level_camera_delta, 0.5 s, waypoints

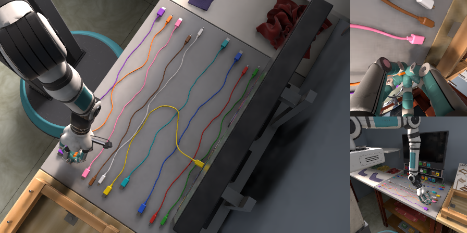R -337 1238 139, -33 79 -52, -84 -50 -22, 7, tips 0 -18 145, 5 -5 144, 6 8 145, -6 5 144, -18 -3 145. Base. Camera 1274, 1 98 22, 100 -1 0

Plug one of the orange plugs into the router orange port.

R527511522500500500493t500506497i494504496m495494496r506495496l509496497 B500500500
